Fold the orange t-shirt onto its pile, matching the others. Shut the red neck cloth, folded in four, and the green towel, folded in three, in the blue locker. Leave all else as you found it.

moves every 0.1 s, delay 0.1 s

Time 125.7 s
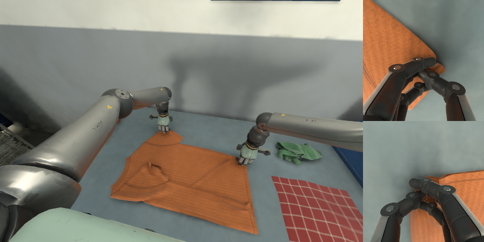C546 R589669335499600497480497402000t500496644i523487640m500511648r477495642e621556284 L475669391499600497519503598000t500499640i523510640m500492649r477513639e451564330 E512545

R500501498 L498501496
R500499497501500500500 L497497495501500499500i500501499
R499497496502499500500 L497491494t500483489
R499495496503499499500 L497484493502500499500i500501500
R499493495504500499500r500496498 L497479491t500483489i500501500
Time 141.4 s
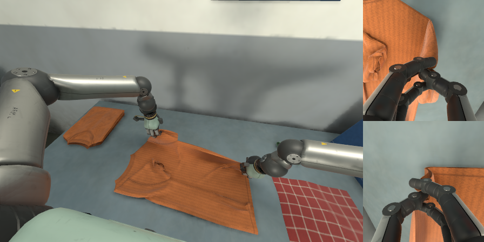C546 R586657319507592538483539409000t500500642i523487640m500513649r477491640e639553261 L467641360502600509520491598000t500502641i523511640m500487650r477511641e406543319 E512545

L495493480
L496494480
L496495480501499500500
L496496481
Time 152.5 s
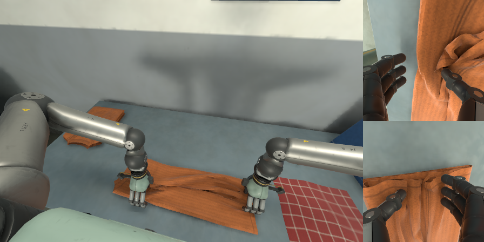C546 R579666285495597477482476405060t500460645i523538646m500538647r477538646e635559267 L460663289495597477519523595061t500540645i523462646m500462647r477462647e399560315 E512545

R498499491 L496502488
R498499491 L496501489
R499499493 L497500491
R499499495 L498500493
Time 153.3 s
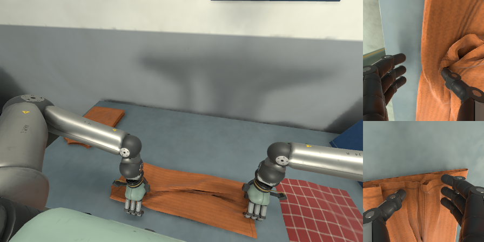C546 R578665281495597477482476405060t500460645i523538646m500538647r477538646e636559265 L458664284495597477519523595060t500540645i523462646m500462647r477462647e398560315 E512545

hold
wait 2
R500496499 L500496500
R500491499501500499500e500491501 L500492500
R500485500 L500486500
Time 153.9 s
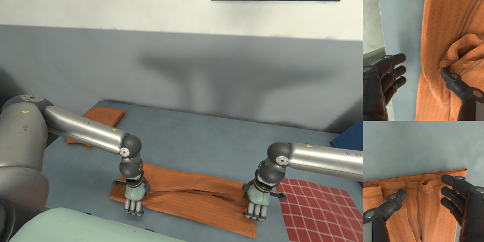C546 R578663281496597477481477404060t500460645i523538646m500538647r477538646e636557265 L458662284495597477519523595060t500539645i523462646m500462647r477462647e397559314 E512545

R500481500502500499500 L499482501
R500478502503501499500 L498479505502500500500
R501477503504501499500 L498476508503500500500
R502479505504500499500 L497477512503500499500
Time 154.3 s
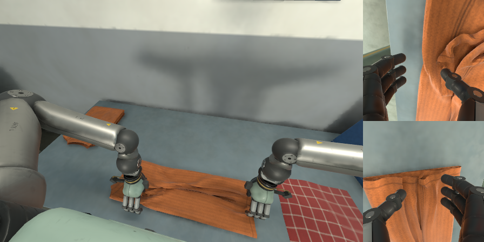C546 R578654282497598482480481404060t500460645i523538646m500538647r477538646e638552263 L458652287496598479519521596060t500539644i523462646m500462647r477462647e395553313 E512545

R503482507504500499500 L495479515503500499500t500501500
R505485509504500499500 L494482518503501500500
R506487510504500500500 L493484520503501500500e492486492
R506489510504500500500 L493486521503500500500e491483492
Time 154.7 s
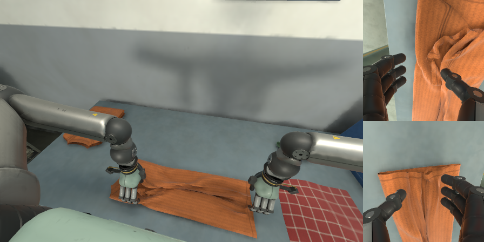C546 R580648286498599487480487403060t500460645i523538646m500538647r477538646e639548260 L456645294497599483519517597060t500540644i523462646m500462647r477462647e390548309 E512545

R507491510503500499500e500489499 L492488522503500499500e492483490
R507493511503500499500e498485501 L491490523502500499500e494488491
R506494512503500499500e500489500 L491492523502500500500
R506496510503500499500e500496499 L492494520502500500500
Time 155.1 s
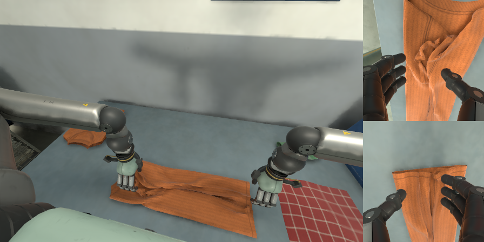C546 R583645291499600492480492402060t500460645i523538646m500538647r477538646e639544259 L452641305498599487520513597060t500540644i523462646m500462647r477462647e386543305 E512545

R505498508 L494496516502500500500
R504499505502500500500 L496497512502500500500
R502499503 L498498507
hold
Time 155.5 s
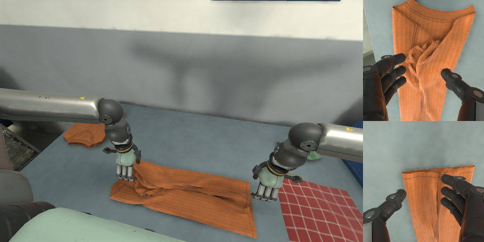C546 R585644294499600495480495402060t500460645i523538646m500538647r477538646e640544258 L450640311498599489520511597060t500540644i523462646m500462647r477462647e385542303 E512545

hold
hold
L500499499t500502501i500497501m500498500r500497501
Lt500511503i500485501m500490502r500485501
Lt500521503i500459496m500477502r500459496
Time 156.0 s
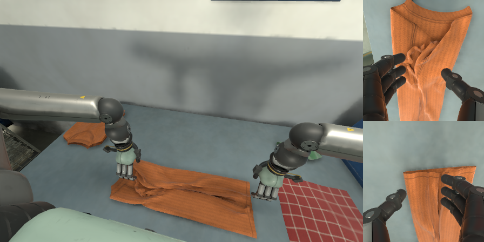C546 R585644294499600495480495402060t500460645i523538646m500538647r477538646e640544258 L450640311498599489520511597066t500543645i523458647m500459647r477458648e385542303 E512545

Lt500530500i500448488m500471500r500448488
Lt500528498i500458486m500474498r500458486
Lt500518497i500474486r500474486
Li500486490r500486490
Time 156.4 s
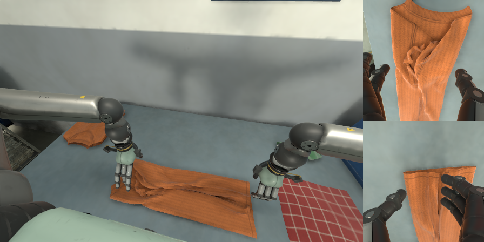C546 R585644294499600495480495402060t500460645i523538646m500538647r477538646e640544258 L450640311498599489520511597126t500573646i523403634m500427647r477403634e385542303 E512545

hold
hold
Rt500504500i500497500m500497500r500497500 L500500497t500497500m500504500
R500500500t500505500i500495500m500495500r500495500 L502501495t500493500m500507500
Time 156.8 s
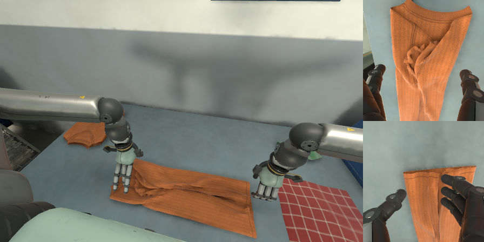C546 R585644294499600495480495402059t500461645i523537646m500538647r477538646e640544258 L450640311498599489520511597126t500574645i523398630m500427647r477398630e385542303 E512545

R499500501t500505500m500495500 L503503492t500490500m500510500
R498500502t500505500i500495500m500495500r500495500 L504504490501500500500t500490500m500510500
R497501503t500505500i500495500m500495500r500495500 L505505488t500491500m500510500
R497503503t500503499i500499500m500498500r500499500 L506506487t500493499m500510499
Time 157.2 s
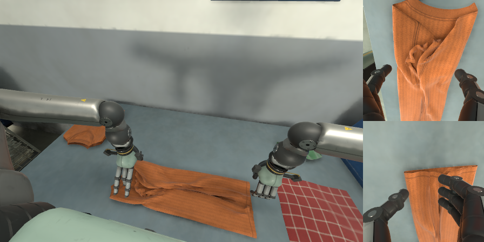C546 R584645296499600495480495402046t500467645i523531646m500531647r477531647e639544260 L452642307498599490520510598103t500561646i523398629m500441647r477398630e386543304 E512545

R497504503t500513497i500494499m500494499r500494499 L506507487501499499500t500494499m500510499
R497504503t500502500i500498500m500498500r500498500 L506508487t500494500m500511500
R497504502501500500500t500507499i500496500m500496500r500496500 L505508487501500500500t500493500m500511500
R497506502t500496501i500501500m500501500r500500501 L505509488t500492500m500511500
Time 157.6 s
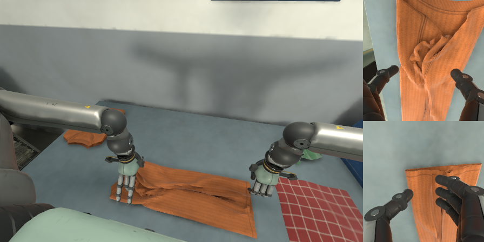C546 R583647297499600495480495402037t500473644i523528646m500528646r477528646e638545262 L454646301498600491519509598083t500555645i523398629m500454647r477398630e388545307 E512545

R497507501i500501500m500501500 L505510488t500492500m500512500
R497508502r500501500 L505510488t500492500m500512500
R497508502 L504511489501500500500t500491500m500512500
R497509501501500500500 L504512490t500491500m500510500
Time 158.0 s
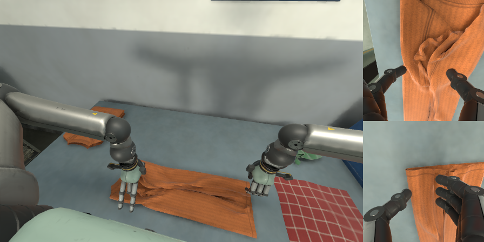C546 R581651299499600496480496402041t500470645i523529646m500529646r477529647e637547264 L456651297498600492519508598061t500546645i523398629m500468647r477398630e392548310 E512545

R498510500 L504512491501500499500t500491500m500505500
R498511500 L503512492t500491500m500504500e506505505
R497512500 L502513493t500490500e506507505
R497513500 L502514495t500489500e506509505
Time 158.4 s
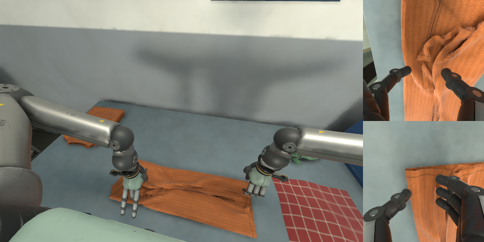C546 R581656299499600496480496402042t500470645i523529646m500529646r477529647e636550266 L458656294499600493519507598048t500537645i523398629m500472647r477398630e394552312 E512545

R498513500 L501513496t500497499m500507499
R498514499 L501513496501500500500t500488497i500504504m500520494r500503503
R499514499 L501513497t500497500i500499500m500499500r500500499
R500514499e496505506 L500513498t500497500r500499499
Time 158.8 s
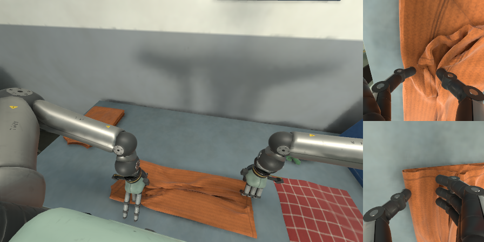C546 R580662299499600496480496402042t500470645i523529646m500529646r477529647e635553268 L458662293498600494519507598026t500528644i523399631m500484644r477399631e396556314 E512545

R500513499 L500511499
R500510499 L500509499e498512498
R500507499 L500506499i500498498e496512497
R500504499 L499503499e496508497
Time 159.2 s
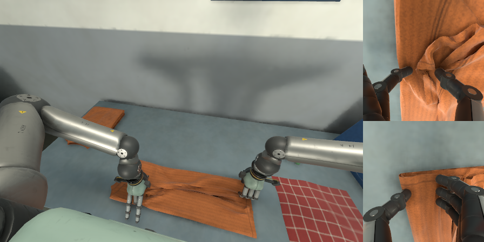C546 R580667299499600496480496402042t500470645i523529646m500529646r477529647e634555269 L458666293499600494519507598038t500529645i523399631m500473646r477397629e396560313 E512545

L500501500
hold
L500500499
hold
hold
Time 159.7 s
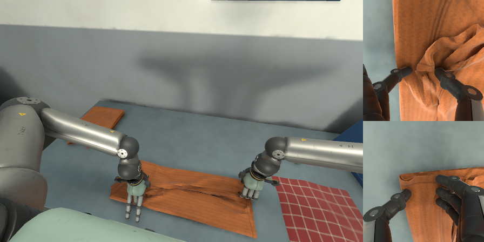C546 R580667299499600496480496402042t500470645i523529646m500529646r477529647e634555269 L458667293499600494520507598038t500529645i523399631m500473646r477397629e396561313 E512545

hold
Rt500501500m500499500r500499500 Li500498498m500501500
Rt500504500i500496500m500496500r500496500 Lt500496500m500504500
Rr500495500
Rt500505500i500496500m500495500r500495500 Lt500496500m500504500
Rt500504500i500496500m500496500r500495500 Lt500496500m500504500
Rt500504500i500496500m500496500r500495500 Lt500496500m500504500
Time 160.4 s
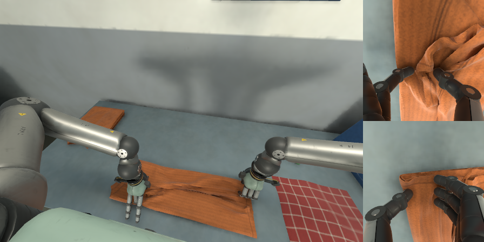C546 R580667299499600496480496402033t500474645i523525646m500524646r477524647e634555269 L458666293499600494519507598030t500525644i523400631m500477646r477397629e396561313 E512545

Rt500504500i500496500m500496500r500495500 Lt500496500m500504500
Rt500504500i500496500m500496500r500495500 Lt500496500m500504500
Rt500504500i500496500m500496500r500495500 Lt500496500m500504500
Rt500504500i500496500m500496500r500495500 Lt500496500m500504500
